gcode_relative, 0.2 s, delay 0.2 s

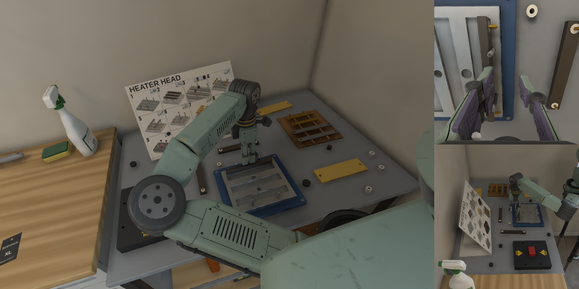R 633 40 914, -1 0 -100, 100 -1 -1, 36. Base. Camera 160 205 1459, 71 -10 -69, -25 -96 -11

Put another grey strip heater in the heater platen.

G91 G1 X33.4 Y-1.1 Z-5.0 A0.1 B-0.3 C-0.4 S35.5
